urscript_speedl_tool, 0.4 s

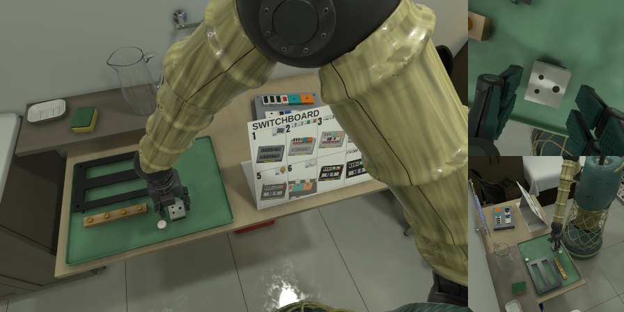R -180 721 321, 0 100 0, 95 0 30, 60. Base. Camera 800, 0 82 57, 100 0 0

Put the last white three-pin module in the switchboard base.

speedl(in_tool([0.000, 0.000, 0.067, 0.00, 0.00, 0.00]), a=5)
rq_move(118)
set_base([0.000, 0.000, 0.000])
